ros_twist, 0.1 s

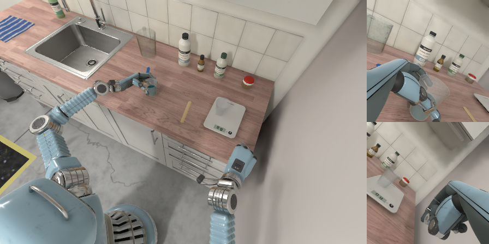R 699 103 129, 34 16 -93, 70 61 37, 0, tips 23 81 82, 19 90 128, 8 69 81, -10 63 72, -21 61 63. L 451 605 72, 64 -64 -42, -71 -71 0, 65, tips 16 -46 128, 25 -128 127, 6 -128 127, -11 -124 122, -27 -127 107. Camera 382 -69 806, 19 48 -85, 95 -32 3

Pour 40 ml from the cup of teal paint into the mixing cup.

right_twist: {linear: {x: 0.000, y: 0.000, z: 0.000}, angular: {x: 0.00, y: 0.00, z: 0.00}}
right_gripper: {position: 0.000}
right_thumb: {thumb_x: 0.000, thumb_y: 0.000, thumb_z: 0.000}
right_index: {index_x: 0.000, index_y: 0.000, index_z: 0.000}
right_middle: {middle_x: 0.000, middle_y: 0.000, middle_z: 0.000}
right_ring: {ring_x: 0.000, ring_y: 0.000, ring_z: 0.000}
right_little: {little_x: 0.000, little_y: 0.000, little_z: 0.000}
left_twist: {linear: {x: 0.116, y: -0.036, z: 0.110}, angular: {x: 0.00, y: 0.00, z: -0.04}}
left_gripper: {position: 0.051}
left_thumb: {thumb_x: 0.000, thumb_y: 0.000, thumb_z: 0.000}
left_index: {index_x: 0.000, index_y: 0.000, index_z: 0.000}
left_middle: {middle_x: 0.000, middle_y: 0.000, middle_z: 0.000}
left_ring: {ring_x: 0.000, ring_y: 0.000, ring_z: 0.000}
left_little: {little_x: 0.000, little_y: 0.000, little_z: 0.000}
